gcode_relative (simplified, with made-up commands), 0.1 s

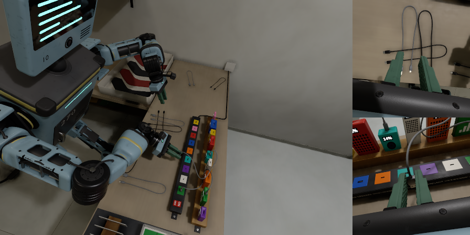R 618 -16 69, 90 -6 -43, -3 -100 7, 14. L 465 229 170, 31 -2 -95, -10 -100 -1, 26. Base. Camera 639 -422 767, -10 67 -73, 97 24 9

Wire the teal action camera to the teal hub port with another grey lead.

T1 G91 G1 X9.2 Y3.2 Z-2.1 A-1.0 B0.1 C-0.4 S0.3
